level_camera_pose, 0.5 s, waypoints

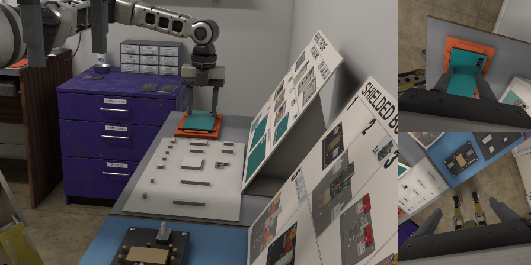R -166 109 618, 0 100 0, -45 0 -89, 110. L 20 362 1203, 0 100 -1, 99 0 -11, 54. Base. Camera 394, 1 33 94, 100 -3 0
R458527404500600500455500411110 L505591551500600499599500489054 B500500500

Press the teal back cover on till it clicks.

L504591544500600500599500488030
